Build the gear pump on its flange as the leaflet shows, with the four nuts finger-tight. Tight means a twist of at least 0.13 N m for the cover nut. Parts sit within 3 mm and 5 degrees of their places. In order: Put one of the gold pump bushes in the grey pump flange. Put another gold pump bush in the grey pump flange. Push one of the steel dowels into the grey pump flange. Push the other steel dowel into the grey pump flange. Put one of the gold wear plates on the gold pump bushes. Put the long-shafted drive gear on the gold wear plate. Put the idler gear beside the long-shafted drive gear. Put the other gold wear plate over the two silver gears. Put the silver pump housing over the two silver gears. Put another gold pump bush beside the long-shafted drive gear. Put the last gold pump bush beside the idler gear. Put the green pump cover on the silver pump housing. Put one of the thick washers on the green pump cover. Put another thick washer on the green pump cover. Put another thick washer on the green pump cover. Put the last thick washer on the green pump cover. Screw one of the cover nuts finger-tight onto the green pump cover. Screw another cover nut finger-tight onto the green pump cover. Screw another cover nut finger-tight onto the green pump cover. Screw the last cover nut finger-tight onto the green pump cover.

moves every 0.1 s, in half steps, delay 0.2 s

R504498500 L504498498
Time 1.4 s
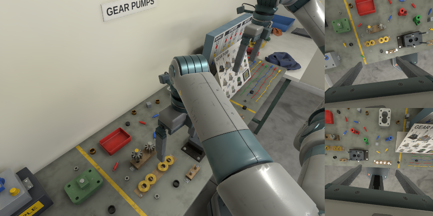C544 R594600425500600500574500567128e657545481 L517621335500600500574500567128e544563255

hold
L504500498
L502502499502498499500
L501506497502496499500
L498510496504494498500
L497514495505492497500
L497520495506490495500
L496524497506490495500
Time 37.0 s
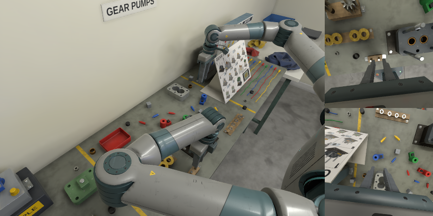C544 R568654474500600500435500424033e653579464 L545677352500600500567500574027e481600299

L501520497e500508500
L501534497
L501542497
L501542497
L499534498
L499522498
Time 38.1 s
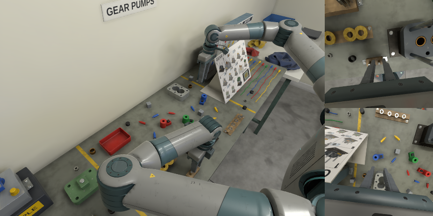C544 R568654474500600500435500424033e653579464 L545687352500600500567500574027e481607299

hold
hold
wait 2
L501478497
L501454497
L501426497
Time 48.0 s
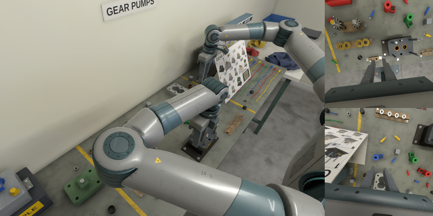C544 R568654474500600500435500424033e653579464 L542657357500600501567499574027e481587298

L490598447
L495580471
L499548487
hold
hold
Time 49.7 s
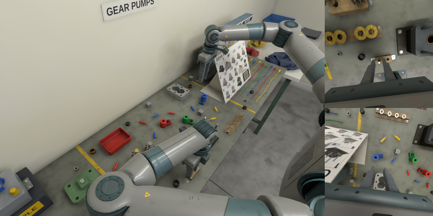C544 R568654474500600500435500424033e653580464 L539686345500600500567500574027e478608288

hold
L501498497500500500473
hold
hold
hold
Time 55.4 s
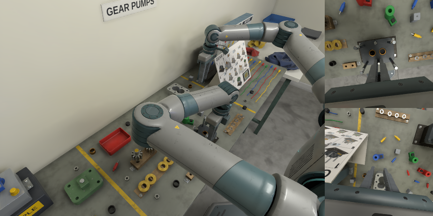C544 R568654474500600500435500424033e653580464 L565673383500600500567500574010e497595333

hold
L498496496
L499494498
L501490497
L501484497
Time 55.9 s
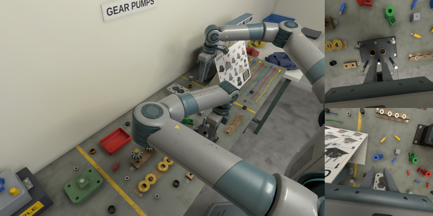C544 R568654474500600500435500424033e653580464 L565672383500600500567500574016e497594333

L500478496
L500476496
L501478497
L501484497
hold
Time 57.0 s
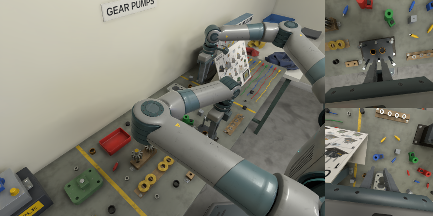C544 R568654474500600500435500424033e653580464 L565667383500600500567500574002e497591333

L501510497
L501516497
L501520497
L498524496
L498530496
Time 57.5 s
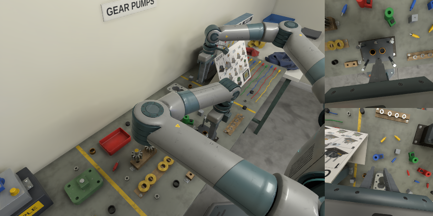C544 R568654474500600500435500424033e653580464 L565669383500600500567500574000e497593333

L498532496
L500526496
hold
hold
L500502496
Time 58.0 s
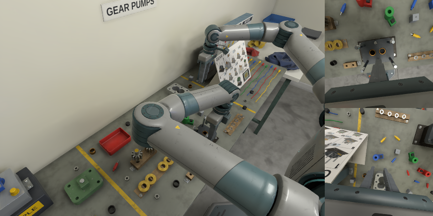C544 R568654474500600500435500424033e653580464 L565671383499600500567500574000e497594333

L500480496
L500448496
L500416496
L502398495
L497396493
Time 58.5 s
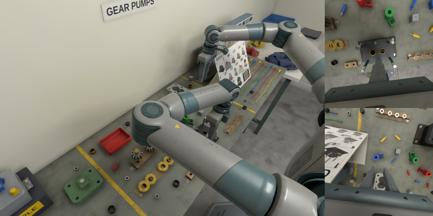C544 R568654474500600499435500424033e653580464 L565667383500600500567500574000e497590333

L471404485
L441420473
L412460458e453482414
L396502447
L390538446
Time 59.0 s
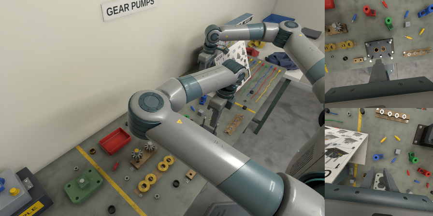C544 R568654474500600500435500424033e653580464 L559647380500600500567500574000e493579323

L391558447500500500500
L395572450
L400578452
L403582453
L405586454
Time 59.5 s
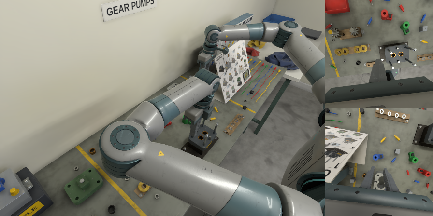C544 R568654474500600500435500424033e653580464 L535656370500600500567500574000e482589301

L412590458
L420592461e485550432
L442582470
L463568482
L485542492
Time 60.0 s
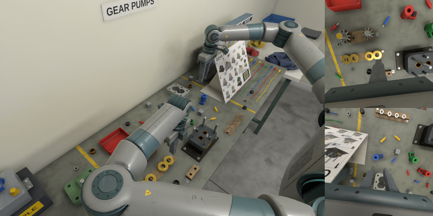C544 R568654474500600500435500424033e653581464 L516676361500600500567500574000e478601284

hold
hold
hold
L501498497
hold
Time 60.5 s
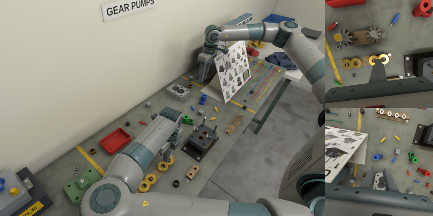C544 R568654474500600500435500424033e653581464 L513683359500600500567500574000e477604283

L501500497500500500540
L501502497500500500540
L501506497500500500540
L501510497500500500540
L501518497500500500540
L501526497500500500536
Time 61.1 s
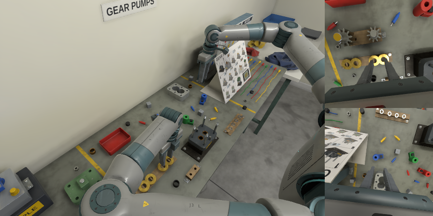C544 R568654474500600500435500424033e653581464 L513684359500600500567500574068e477604283

L501532497
L501528497
L501520497
hold
L502504499
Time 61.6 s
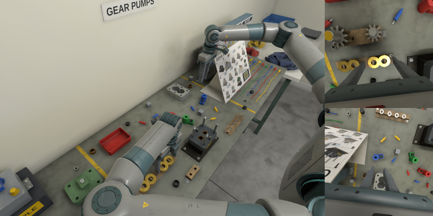C544 R568654474500600500435500424033e653581464 L513690359500600500567500574104e478608283

L502500499
hold
hold
L501498497500500500460
L501498497500500500460
L501498497500500500460
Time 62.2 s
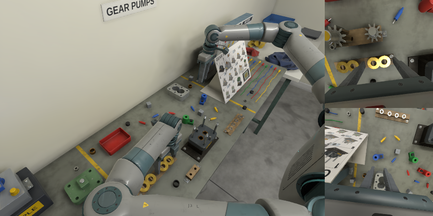C544 R568654474500600500435500424033e653581464 L513691359500600500567500574087e478608283

L501498497502500499490
L501498497500500500490
L501498497500500500490
hold
hold
hold
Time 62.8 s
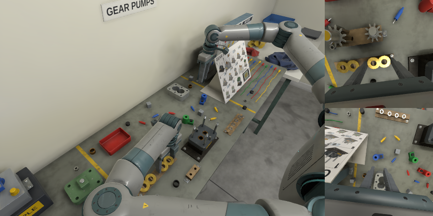C544 R568654474500600500435500424033e653581464 L513691359500600500567500574087e478608283

hold
L502478499
L502456499
L502426499e499454503
L504406500
L512390507
L526384512
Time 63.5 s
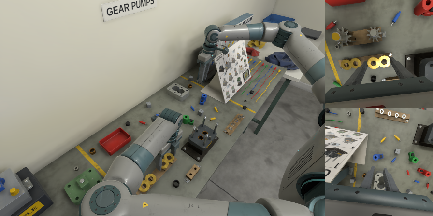C544 R568654474500600500435500424033e653580464 L513680359500600500567500574087e477602282

L543384526
L558392534
L574406545e520440579
L585422553e525448590
L594438559e533456604
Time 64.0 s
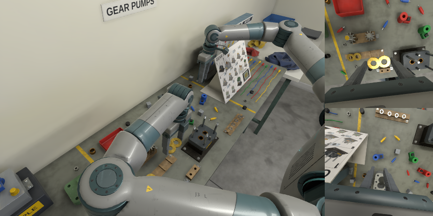C544 R568654474500600500435500424033e653580464 L522657365500600500567500574087e479589292

L601454565e541464611
L607470567
L609486568
L609504566
L601522563
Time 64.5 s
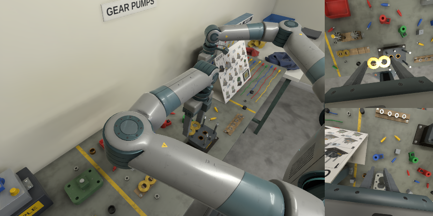C544 R568654474500600500435500424033e653580464 L544648379500600499567501574087e488580315

L574552545
L542578524
L516598506
L504600498
L500588496
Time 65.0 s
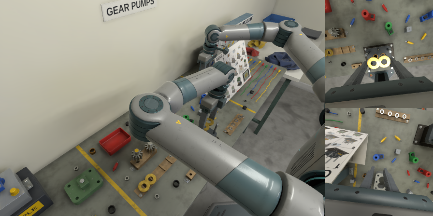C544 R568654474500600500435500424033e653580464 L558660389500600499567500574087e496588331

L501568497e499540503
L501540497e502526504
Le500510500
hold
hold
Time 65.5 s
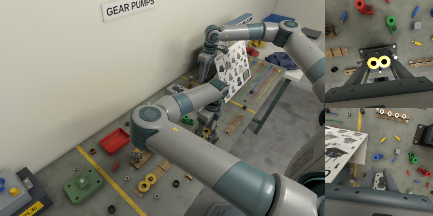C544 R568654474500600500435500424033e653580464 L558674389500600500567500574087e496596332

hold
L501498497
L501500497
L501502497
L501504497
L501506497
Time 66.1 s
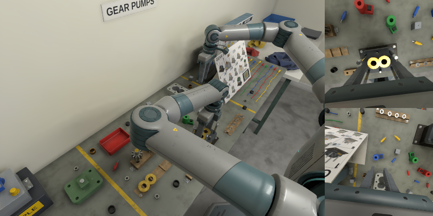C544 R568654474500600500435500424033e653580464 L558674389500600500567500574087e496596332

L501506497
L499504498
L499502498
hold
L500500496
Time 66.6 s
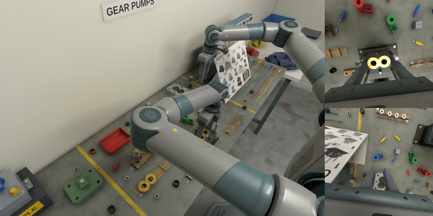C544 R568654474500600500435500424033e653580464 L558676389500600500567500574087e496597332

hold
hold
L501500497502500499511
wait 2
L501500497500500500500
hold
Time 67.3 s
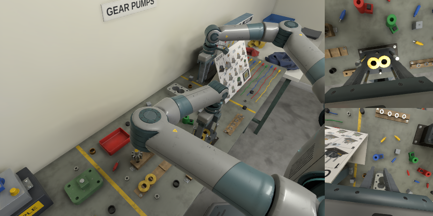C544 R568654474500600500435500424033e653580464 L558676389500600500567500574098e496597332

hold
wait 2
L501478497
L501456497
L499428498
L500414496
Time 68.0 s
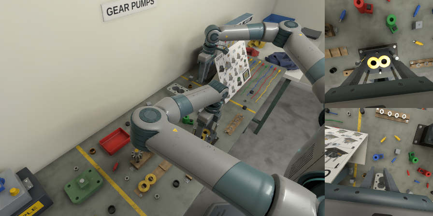C544 R568654474500600500435500424033e653580464 L558672389500600500567500574098e496596332

L500404496
L495404494
L466418485
L433436474e467464440
L402460462e455480418
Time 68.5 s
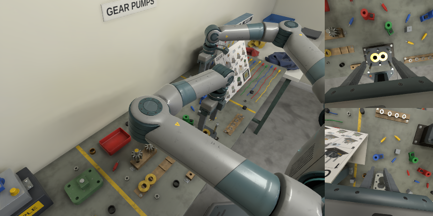C544 R568654474500600500435500424033e653580464 L557654388500600500567500574098e495584329

L384478455
L378494452
L376500452
L376506452
L376508452
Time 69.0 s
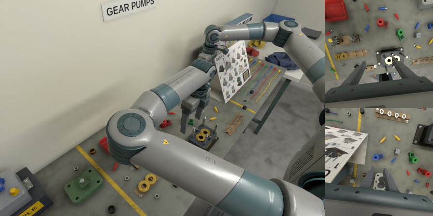C544 R568654474500600500435500424033e653580464 L533649380501600500567499574098e485583309

L375512451
L376514452e478516415
L376518452e482516420
L377520454e486516429
L379524455
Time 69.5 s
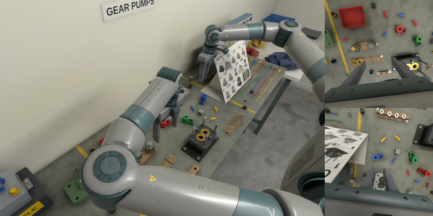C544 R568654474500600500435500424033e653580464 L506652370501600500567499574098e479587289

L387530456
L408534464
L435534475
L465524486
hold
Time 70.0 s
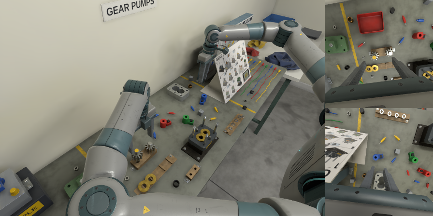C544 R568654474500600500435500424033e653580464 L483659362501600500567499574098e477592277

hold
hold
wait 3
L504498500
hold
hold
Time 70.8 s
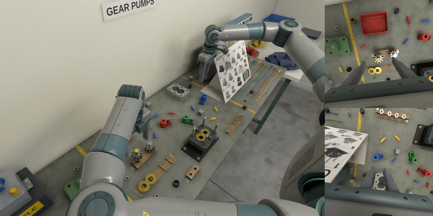C544 R568654474500600500435500424033e653580464 L481661361500600500567500574098e477593276

hold
hold
L501502497500500500460
L499506498500500500460
L498512496500500500460
